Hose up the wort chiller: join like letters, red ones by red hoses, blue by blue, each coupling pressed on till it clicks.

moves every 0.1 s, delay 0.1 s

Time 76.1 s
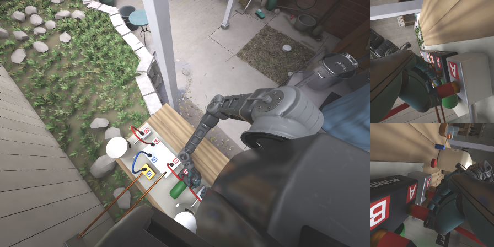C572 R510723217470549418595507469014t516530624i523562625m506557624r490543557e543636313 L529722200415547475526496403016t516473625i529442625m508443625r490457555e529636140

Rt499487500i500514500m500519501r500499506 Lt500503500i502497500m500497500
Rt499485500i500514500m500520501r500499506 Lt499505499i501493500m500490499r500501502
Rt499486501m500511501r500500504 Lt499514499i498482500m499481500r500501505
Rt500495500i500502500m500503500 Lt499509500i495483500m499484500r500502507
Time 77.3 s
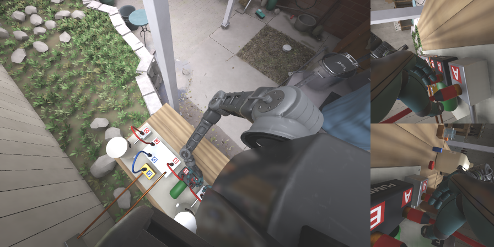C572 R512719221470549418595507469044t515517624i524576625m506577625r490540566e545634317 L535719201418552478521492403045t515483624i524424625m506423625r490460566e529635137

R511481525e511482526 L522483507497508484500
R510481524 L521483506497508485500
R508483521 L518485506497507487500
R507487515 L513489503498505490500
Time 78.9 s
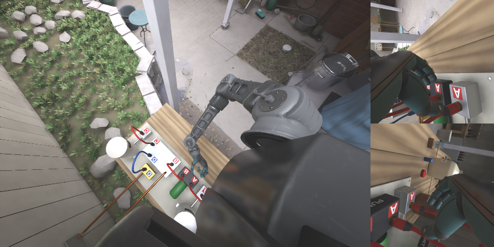C572 R518708235470548418595507469044t515517624i524576625m506577625r490540566e553624332 L547711205433573485502482402045t515483624i524424625m506423625r490460566e528629124

done
